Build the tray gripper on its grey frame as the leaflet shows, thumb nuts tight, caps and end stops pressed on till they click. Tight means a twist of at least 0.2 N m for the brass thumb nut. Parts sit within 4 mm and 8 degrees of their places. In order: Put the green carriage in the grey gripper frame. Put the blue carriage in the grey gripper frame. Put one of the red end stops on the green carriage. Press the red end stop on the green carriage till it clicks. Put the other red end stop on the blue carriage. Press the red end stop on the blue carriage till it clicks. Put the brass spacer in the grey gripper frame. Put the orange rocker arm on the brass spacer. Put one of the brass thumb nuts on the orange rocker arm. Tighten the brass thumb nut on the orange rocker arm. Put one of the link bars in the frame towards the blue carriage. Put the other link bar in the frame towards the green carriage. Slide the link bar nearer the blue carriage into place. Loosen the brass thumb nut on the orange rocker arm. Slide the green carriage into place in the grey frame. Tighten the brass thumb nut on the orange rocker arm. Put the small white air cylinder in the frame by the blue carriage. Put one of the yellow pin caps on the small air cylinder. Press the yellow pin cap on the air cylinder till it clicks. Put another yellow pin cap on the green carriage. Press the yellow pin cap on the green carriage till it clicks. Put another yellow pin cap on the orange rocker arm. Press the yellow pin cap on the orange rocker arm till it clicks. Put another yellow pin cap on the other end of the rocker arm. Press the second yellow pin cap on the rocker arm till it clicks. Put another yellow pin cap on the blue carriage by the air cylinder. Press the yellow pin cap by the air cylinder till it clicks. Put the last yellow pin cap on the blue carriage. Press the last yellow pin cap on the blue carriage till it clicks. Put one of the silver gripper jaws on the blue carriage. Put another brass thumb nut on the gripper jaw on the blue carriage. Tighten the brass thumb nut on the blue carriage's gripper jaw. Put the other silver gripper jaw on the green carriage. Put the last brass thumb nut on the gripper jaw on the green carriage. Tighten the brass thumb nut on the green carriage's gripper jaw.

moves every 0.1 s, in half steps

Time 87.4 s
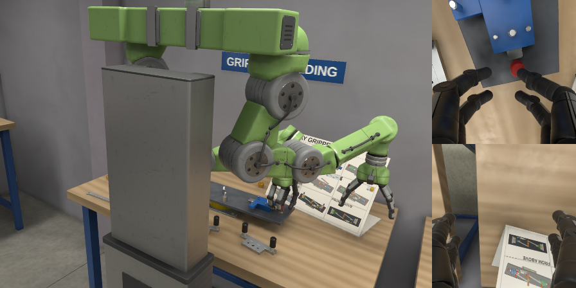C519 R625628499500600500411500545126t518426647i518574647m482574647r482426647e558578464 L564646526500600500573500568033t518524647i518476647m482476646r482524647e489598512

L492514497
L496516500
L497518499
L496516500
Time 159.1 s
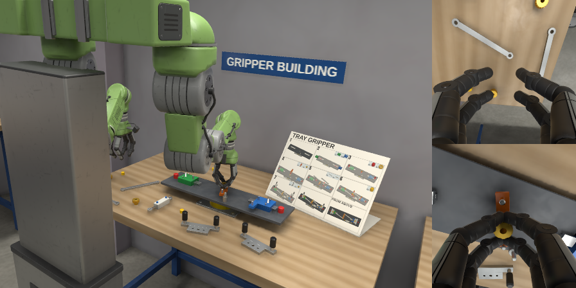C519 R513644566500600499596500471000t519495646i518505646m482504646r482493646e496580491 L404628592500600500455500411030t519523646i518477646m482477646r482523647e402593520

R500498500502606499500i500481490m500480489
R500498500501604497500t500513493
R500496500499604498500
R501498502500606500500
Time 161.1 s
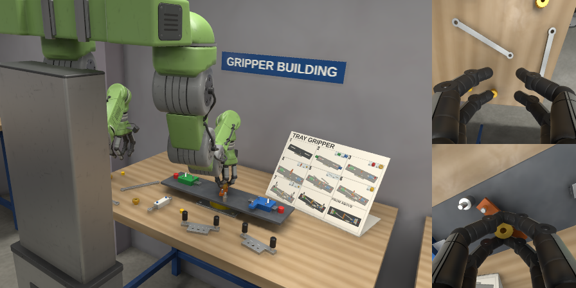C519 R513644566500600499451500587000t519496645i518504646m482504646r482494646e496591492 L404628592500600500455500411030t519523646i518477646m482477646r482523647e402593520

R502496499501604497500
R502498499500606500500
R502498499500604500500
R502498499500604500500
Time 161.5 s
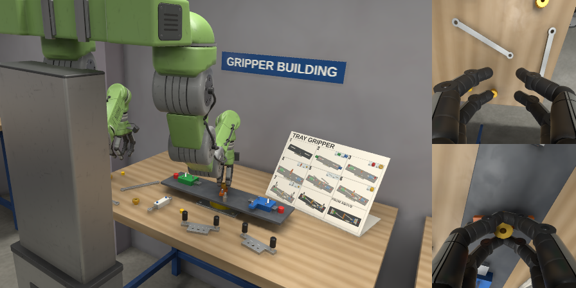C519 R513644566500600499527501596000t519495646i518503645m482504646r482494646e496592492 L404628592500600500455500411030t519523646i518477646m482477646r482523647e402593520

R502496499500604500500
R501498497502604499500
R501498497502586499500i500484491
R501498497500544500500
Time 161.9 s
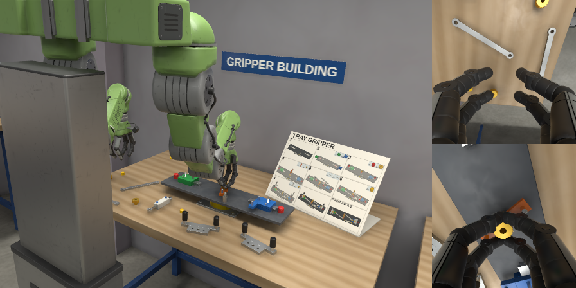C519 R513644566500600500580500559000t519495646i518503645m482504646r482493646e496593492 L404628592500600500455500411030t519523646i518477646m482477646r482523647e402593520

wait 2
Rm500481490
Rt499507496i500490494m500487493r500513493
Rt499497499i500502499m500501498r500501498
Rt499489501i500512501m500511500r500491500
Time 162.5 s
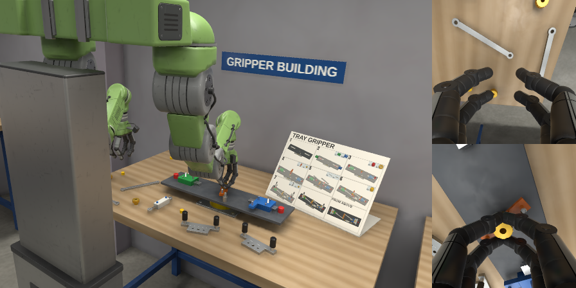C519 R513645566500600499581500558000t519494645i518503644m482505646r482492645e496593492 L404628592500600500455500411030t519523646i518477646m482477646r482523647e402593520

R500496500t499488502i500514502m500512501r500490501
R499496498t500489501i500515502m500511501r500490501
Rt500495501i500507501m500506501r500493501
Rt500499500i500502500m500502500r500497500
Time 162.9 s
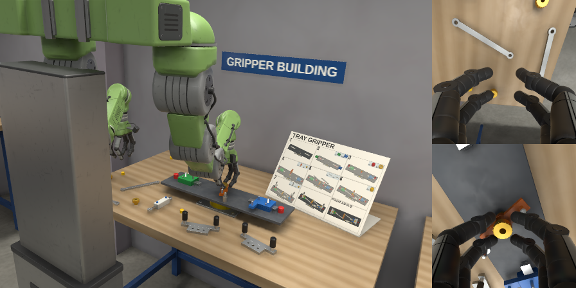C519 R513644566500600500581500558019t519482647i518517646m482517647r482482646e496593492 L404628592500600500455500411030t519523646i518477646m482477646r482523647e402593520

R501498497500496500500t500501500r500500501
R501498497500462500500r500501500
R501498497500422500500
R500498496500400500500r500501500
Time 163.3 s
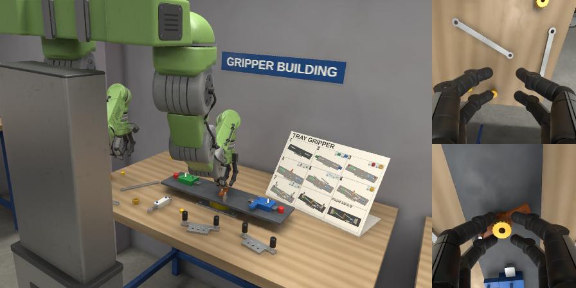C519 R513644566500600499554500584018t518483647i518517646m482517646r482482647e496593492 L404628593500600500455500411030t519523646i518477646m482477646r482523647e402593520

R500498496500396500500r500501500
R501496497501396502500
R501496497501396502500
R501498497500394500500
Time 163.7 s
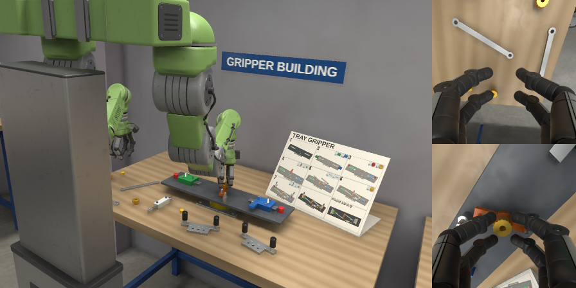C519 R513644566500600500478500598018t518483647i518517646m482517646r482483647e496592492 L404628592500600500455500411030t519523646i518477646m482477646r482523647e402593520

R498498496500396500500
R498496496501396502500
R501496497501396502500
R501496497500396500500
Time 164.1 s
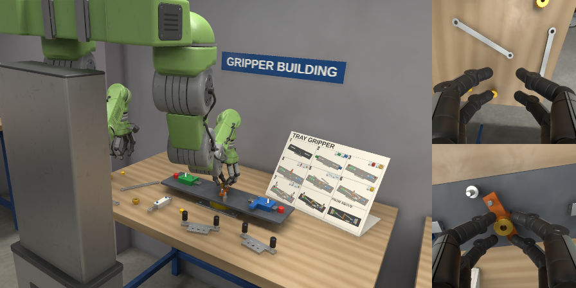C519 R513643566500600500416500554018t518483647i518517646m482517646r482483647e496590492 L404628592500600500455500411030t519523646i518477646m482477646r482523647e402593520

R501498497500396500500
R501498497500396500500
R501498497500396500500
R500498496503394501500
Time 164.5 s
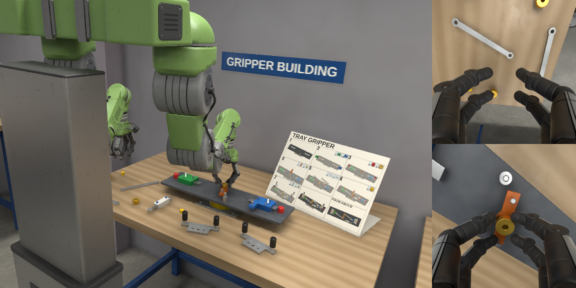C519 R513643566500600499402500479018t518483647i518517646m482517646r482483647e496589492 L404628593500600500455500411030t519523646i518477646m482477646r482523647e402593520

R500498496501396502500
R501498497500396500500
R499498498500396500500
R498500496500396500500
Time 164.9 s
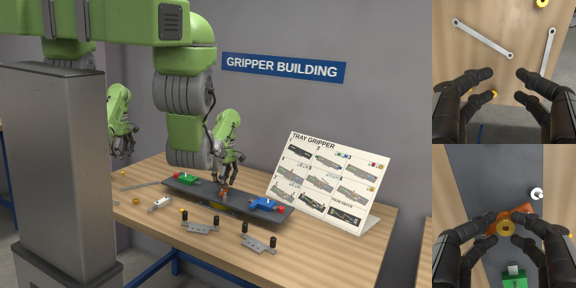C519 R513643566500600499445499417018t518483647i518517646m482517646r482483647e496587492 L404628592500600500455500411030t519523646i518477646m482477646r482523647e402593520

R501498497503396501500
R501498497503396501500
R500500496500396500500
R500500496500394500500
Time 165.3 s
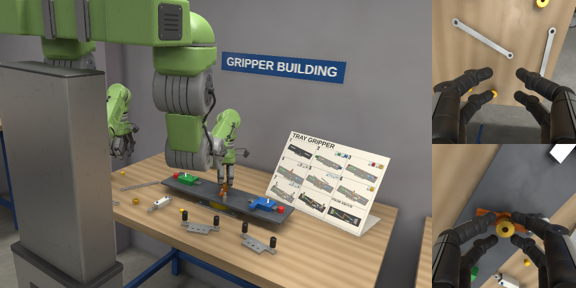C519 R513643566500600499519499402018t518483647i518517646m482517646r482483647e496585491 L404628592500600500455500411030t519523646i518477646m482477646r482523647e402593520

R501500497500396500500
R501500497500396500500
R499500498501396502500
R499500498501396502500
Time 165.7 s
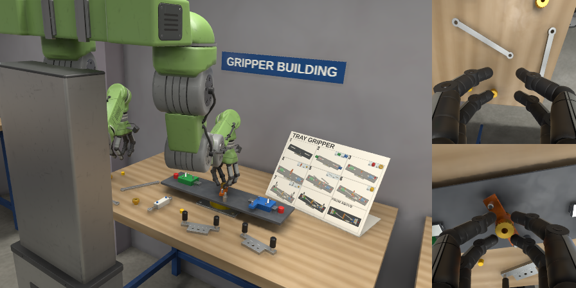C519 R513644567500600499583500444018t518483647i518517646m482517646r482483647e496583491 L404628593500600500455500411030t519523646i518477646m482477646r482523647e402593520

R501500497503396501500
R500500496501396502500
R500500496500396500500
R501500497502396499500
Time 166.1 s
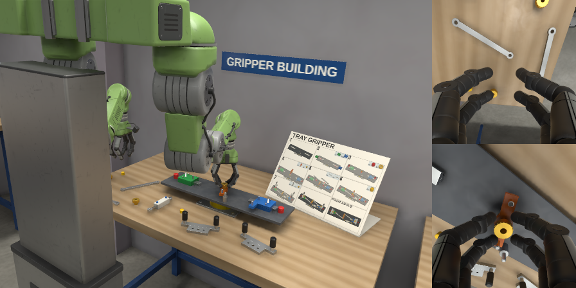C519 R513644566500600500598500519018t518483647i518517646m482517646r482483647e496580491 L404628592500600500455500411030t519523646i518477646m482477646r482523647e402593520

R501502497500400500500
R501500497500434500500
hold
R500498496501496502500i500500501
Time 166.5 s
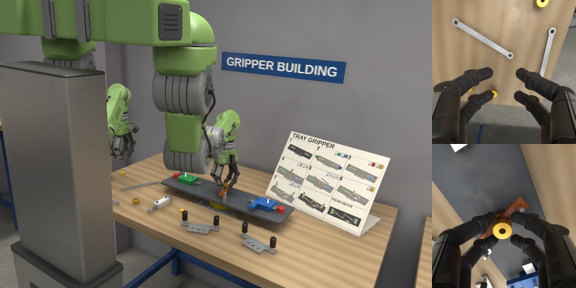C519 R513644566500600500584500555018t518483647i518517646m482517646r482483647e496577491 L404628592500600500455500411030t519523646i518477646m482477646r482523647e402593520

hold
hold
Rt500502500i500497500m500498500r500503500
Rt500505500i500494500m500495500r500505500
Rt500505500r500505500
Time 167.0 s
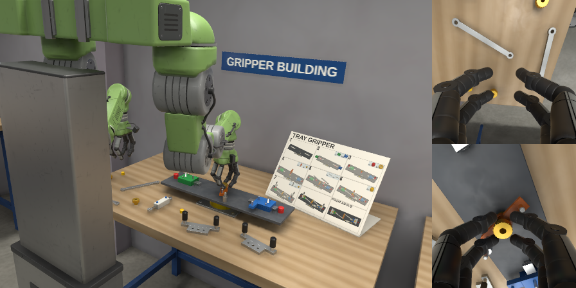C519 R513644566500600500584500555014t518485647i518515647m482515647r482485647e496576491 L404628593500600500455500411030t519523646i518477646m482477646r482523647e402593520

Rt500505500i500494500m500495500r500505500
Rt500505500i500494500m500495500r500505500
Rt500505500i500494500m500495500r500506500
Rt500505500i500494499m500495500r500500499
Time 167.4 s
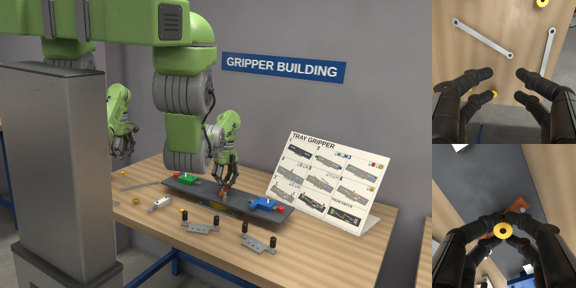C519 R513644566500600500584500555001t519491647i518508647m482509647r482490647e496576491 L404628592500600500455500411030t519523646i518477646m482477646r482523647e402593520

Rt500505500m500495500
Rt500504498i500493496m500494497r500509496
Rt500507495i500487493m500489494r500516494
R501498497500504500500t500509495i500485492m500488493r500517493
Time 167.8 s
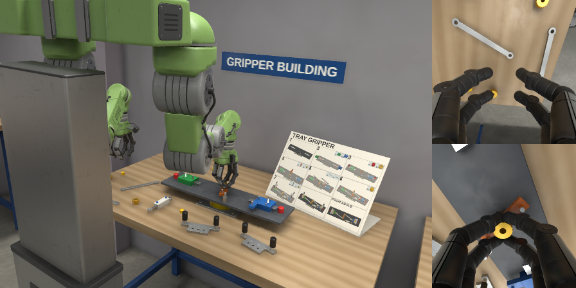C519 R513644566500600500584501555000t519493646i518506646m482505646r482492646e496576491 L404628593500600500455500411030t519523646i518477646m482477646r482523647e402593520

R499498498500540500500i500485493m500488494r500516494
R499496498499580498500
R499496498499600498500t500510495i500485493m500487494r500515493
R500498500502604499500t500512495i500483492m500485493r500517492
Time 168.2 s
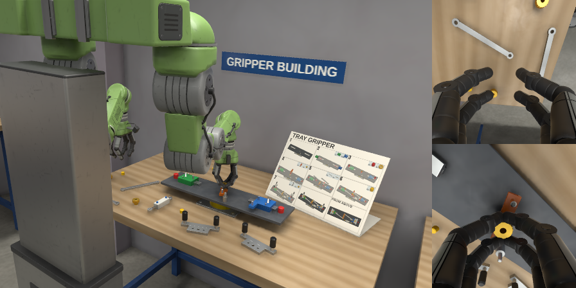C519 R513644566500600499600500509000t519493646i518505646m482506646r482494646e496578491 L404628592500600500455500411030t519523646i518477646m482477646r482523647e402593520

R500498500502604499500t499513494i500481491m500483492r500518491
R500498500500604500500i500480490m500482491r500519490
R500498500500604500500
R501498502500604500500
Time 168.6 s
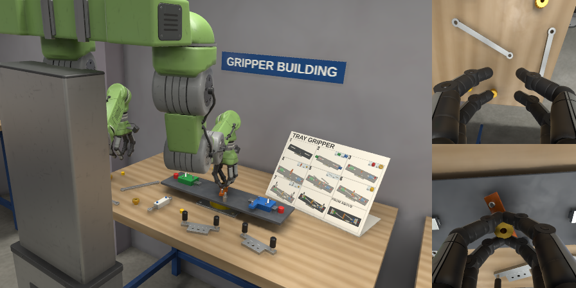C519 R513644566500600500577500437000t518493646i518504646m482505646r482497645e496581491 L404628592500600500455500411030t519523646i518477646m482477646r482523647e402593520

R503498501499606498500t500514493
R502496499499606498500
R502496499501604497500
R502498499502604499500m500480489
